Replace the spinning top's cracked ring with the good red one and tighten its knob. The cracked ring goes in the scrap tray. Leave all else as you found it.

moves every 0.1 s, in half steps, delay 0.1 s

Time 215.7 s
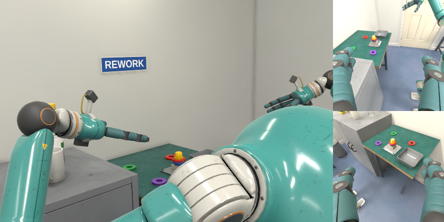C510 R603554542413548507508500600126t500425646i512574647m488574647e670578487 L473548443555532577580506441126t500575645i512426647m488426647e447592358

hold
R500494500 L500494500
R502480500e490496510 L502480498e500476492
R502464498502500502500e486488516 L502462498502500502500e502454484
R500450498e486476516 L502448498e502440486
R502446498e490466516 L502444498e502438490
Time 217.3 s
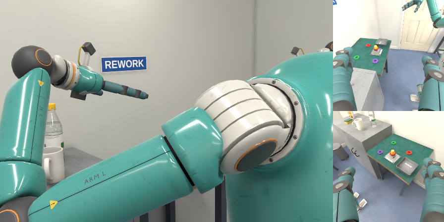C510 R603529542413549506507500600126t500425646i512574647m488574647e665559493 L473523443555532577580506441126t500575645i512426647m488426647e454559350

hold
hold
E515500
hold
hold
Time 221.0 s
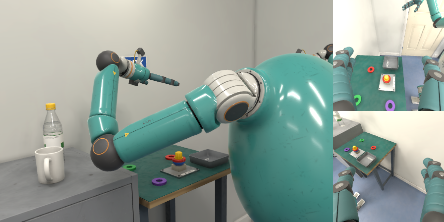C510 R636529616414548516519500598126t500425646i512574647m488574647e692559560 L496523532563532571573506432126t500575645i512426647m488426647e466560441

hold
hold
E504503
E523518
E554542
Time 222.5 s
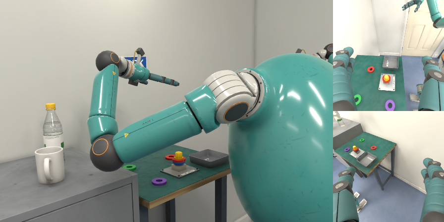C510 R636529615414549516519500598126t500425646i512574647m488574647e692559560 L495523532563532571573506432126t500575645i512426647m488426647e466560441

hold
R479514498498500499500t500503500i500497500m500497500 L504516508497502512500t500497500i500504500m500504500
R453532498495502497500t500512500i500489500m500489500 L511534517494506527500t500488500i500512500m500512500
R431548495491504496500i500488500m500488500 L517550526491510539500t500488500i500512500m500512500
R418556493489504495500t500510499i500489499m500489499 L521560531489514545500t500490500i500511500m500511500
R410558491488506492500t500507499i500490499m500490499 L522564532487518549500t500493500i500511500m500511500
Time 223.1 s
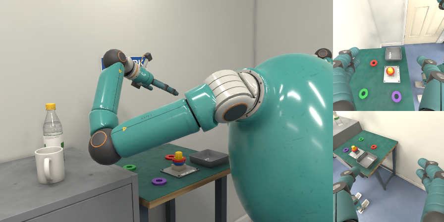C510 R625537615416551516521504598109t500436646i512562647m488562647e691562559 L498532536558549565566518427108t500564646i512438647m488438647e464556444

R408560489486508488500t500506500i500489500m500489500 L524566533484520549500t500494500i500511500m500511500
R408558487484508487500t500506500i500488500m500488500 L523568534484522549500t500495500i500511500m500511500
R409556485484508487500t500506500i500494500m500494500 L523568534483524547500t500494500i500511500m500511500
R408556482484512484500t500508500i500495500m500495500 L523566534483524544500t500493500i500511500m500511500
R407554481483514482500i500499500m500499500 L524566533481526543500t500492500i500511500m500511500
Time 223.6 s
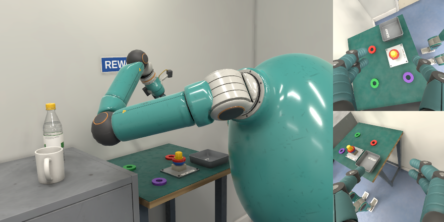C510 R600553611423563514529515595085t500446645i512548646m488548646e688563562 L504551544541580544538529412083t500554646i512454647m488454647e463548458

R406554478483516479500t500503501i500493500m500493500 L524568533477528542500t500491500i500512500m500512500
R407552477484516477500t500499500i500499500m500499500 L523568534476528539500t500491500i500512500m500512500
R408552475488516475500t500502500i500497500m500497500e445450576 L524568536476530537500t500491500i500505500m500505500e528468577
R411552474493516474500t500503499i500502500m500502500e425458577 L524568533475530534500t500491500i500506500m500506500e532464574
R415550469499516473500e405476574 L522568532476530532500t500489500e537462570
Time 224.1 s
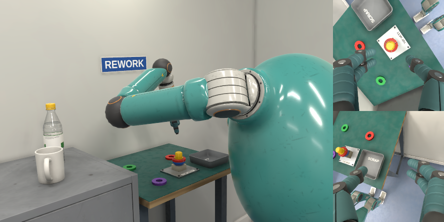C510 R575568605441579514546519587077t500451646i512544647m488544647e679552578 L509570553516597516503516401055t500541646i512468647m488468647e469540478

R416550468503514473500e386500566 L522570529476528529500t500496499i500502499m500502499e543470569
R413552464509510472500e368522554 L514568519482518519500t500492498i500508498m500508498e534496547
R415554462513506473500e356532539 L506562506493508507500t500495500i500501500m500501500
R425542465517502478500e375528522 L500536500t500492498i500505499m500505499
R445534471515500481500 L500514500t500498501i500497501m500497501
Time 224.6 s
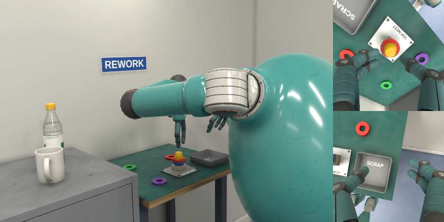C510 R552582596464590525557500582076t500453645i512546647m488546647e647553594 L512587557499600499484499401038t500530645i512474646m488474646e478536492

R472520484509498489500
R492508494
R500502500500500500500 Lt500501500
hold
hold
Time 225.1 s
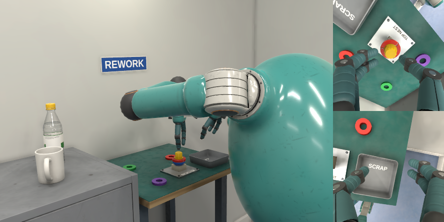C510 R547586593470590530556491582076t500453645i512546647m488546647e633556596 L513588558500600500484500401039t500529646i512472647m488472647e478538492

hold
L494524494500512500500
L488546489500522500500
L491550492500516500500
L497538498
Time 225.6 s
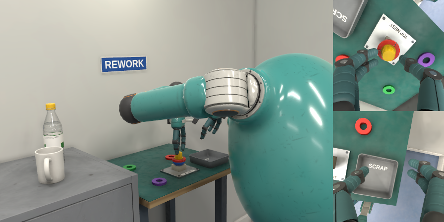C510 R547586593470590530556491582076t500453645i512546647m488546647e633556596 L511594556500600500475500403040t500529645i512472647m488472647e477540491

L500522500
hold
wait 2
Lt500495500i500505500m500505500
hold
Lt500495500i500505500m500505500
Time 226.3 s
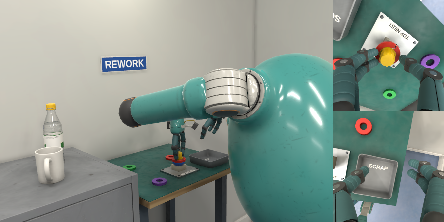C510 R547586593470590530556491582076t500453645i512546647m488546647e633556596 L511598556500600500474500403038t500528645i512473647m488473647e477542490

Lt500495500i500505500m500505500
Lt500495500i500505500m500505500
Lt500495500i500505500m500505500
Lt500495500i500502500m500505500
Lt500500499i500500499m500506500
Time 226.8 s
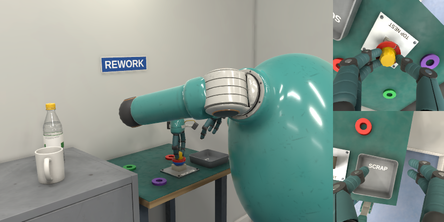C510 R547586593470590530556491582076t500453645i512546647m488546647e633556596 L511598556500600500474500403023t500520646i512480647m488481647e477542490

Lt500492497i500508498m500507498
Lt500483493i500515495m500513495
Lt500482493i500515495m500513494
Lt500482493m500514494
L500500500500498500500i500514495m500515494
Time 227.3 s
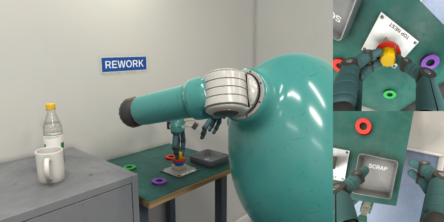C510 R547586593470590530556491582076t500453645i512546647m488546647e633556596 L511598556500600500474500403019t500519645i512481647m488483647e477542490

L500500500500494500500i500515495
L498500499498486499500t500482493
L498500499498476499500t500481492i500516494
L501500498500462500500m500515494
L501500498500444500500t500479490i500518493m500517493
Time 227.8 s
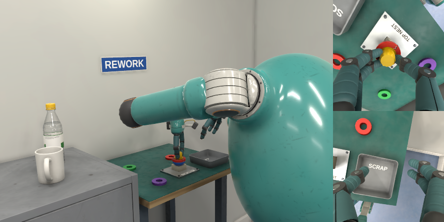C510 R547586593470590530556491582076t500453645i512546647m488546647e633556596 L511598556500600500488500401019t500518645i512481647m488483646e477543490

L500500500498426499500
L502500501498408499500t500477490i500520493m500518493
L502500501500396500500t500477489i500520492e509520501
L502500501500392500500
L502500501498390499500
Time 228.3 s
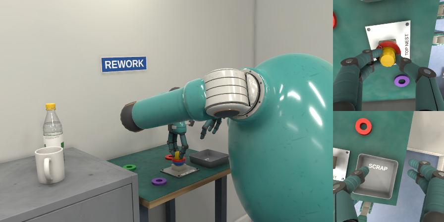C510 R547586593470590530556491582076t500453645i512546647m488546647e633556595 L511598556500600500563500422019t500518645i512481646m488483646e478546489

L502500501498390499500
L501500503498392499500
L501500503498392499500e503504502
L501500503500392500500
L499500502500390500500e500502500
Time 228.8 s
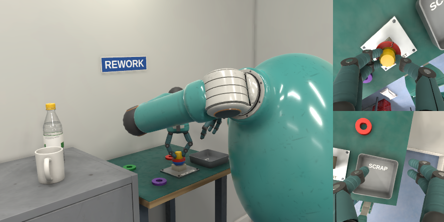C510 R547586593470590530556491582076t500453645i512546647m488546647e633556595 L511598556500600500599500513018t500518645i512481646m488483646e480549490

L499500502498392499500e497494501
L498500503498392499500
L498500503500390500500
L498500503500390500500e498500499
L497500501500392500500
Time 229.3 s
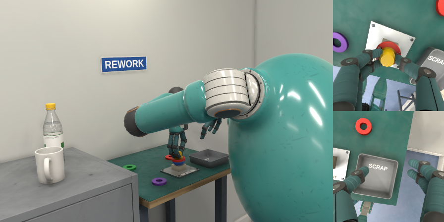C510 R547586593470590530556491582076t500453645i512546647m488546647e633556596 L511598557500600499541501591018t500518645i512481647m488483646e481550490

L496500502500392500500e498500496
R500500500 L497500501500392500500e497494498
L497500501500392500500
L496500499500390500500e499504497
L496500499500390500500e495496497
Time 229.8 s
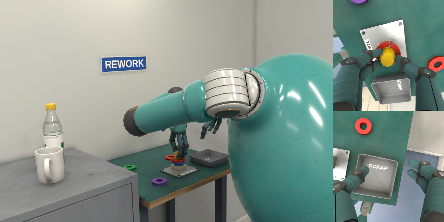C510 R547586593470590530556491582076t500453645i512546647m488546647e633556596 L511598557501600499445501583018t500518645i512481647m488483646e480550490

L496500499500392500500
L496500499500392500500e499502497
L498500499500392500500e498496499
L497500498499390502500
L497500498497390501500
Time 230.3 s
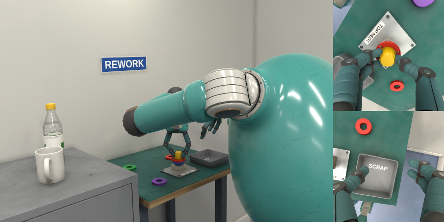C510 R547586593470590530556491582076t500453645i512546647m488546647e633556595 L511598556501600500400501497019t500518645i512481646m488483646e480550489

L498500499498392499500
L498500499500416500500
L499500497499458502500
hold
L498500499
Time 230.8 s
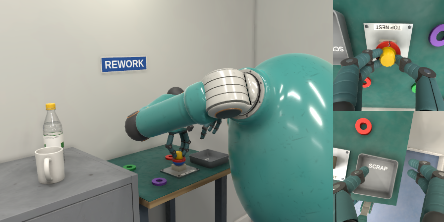C510 R547586593470590530556491582076t500453645i512546647m488546647e633556595 L511598556501600500425500433019t500518645i512481646m488483646e481553489

hold
L498500499500502500500t500488496i500510497m500509497
L500500500500504500500t500501500i500501500m500501500
L501500498500512500500t500501500i500499500m500499500
L501500498499520502500t500502500i500498500m500497500
L500500500499542502500t500503500i500496500m500496500
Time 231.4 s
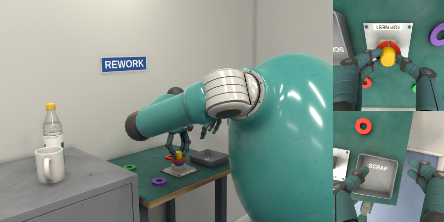C510 R547586593470590530556491582076t500453645i512546647m488546647e633556595 L511598556501600500423501436022t500520645i512480647m488482647e481553489

L500500500502576501500t500506500i500494500m500493500
L499500502502598501500i500495500m500494500
L501500503500604500500i500497500
L501500503500604500500
L500500500500604500500t500501500
